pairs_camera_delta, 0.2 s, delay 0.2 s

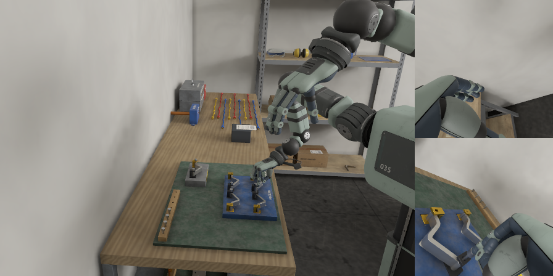R 199 184 1318, -30 94 17, -88 -21 -42, 0, tips 18 37 67, 15 38 104, 5 37 63, -8 34 56. L 155 -28 602, -1 93 38, 90 -15 40, 81, tips 13 10 103, 18 -89 104, 3 -89 105, -11 -90 102. Base. Camera 1613, 2 -93 -38

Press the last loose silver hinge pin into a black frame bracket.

R: position x=+0 y=+11 z=+5 rotation rx=+0.0 ry=+0.0 rz=-0.3 thumb thumb_x=+0 thumb_y=+0 thumb_z=+0 index index_x=+0 index_y=+1 index_z=+0 middle middle_x=+0 middle_y=+0 middle_z=+0 ring ring_x=+0 ring_y=+0 ring_z=+0 | L: position x=-1 y=+0 z=+1 rotation rx=-0.1 ry=+0.0 rz=-0.1 | base forward=+0 left=+0 turn_left=+0.0
